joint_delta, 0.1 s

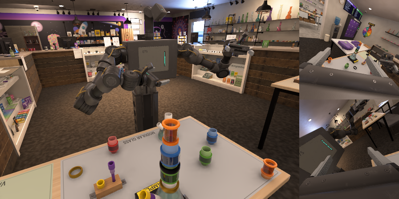R joints 47 33 -29 120 -63 39 -87, 366 -56 361, -44 90 -7, 82 37 -43, 110. L joints 11 59 44 132 -64 10 -74, 458 385 466, 78 -62 -7, -60 -78 18, 110. Torso joints 763. Base. Camera 1140 -379 561, -88 29 -38, 33 94 -3

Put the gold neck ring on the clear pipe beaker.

L499499502500499501499500 B500500450
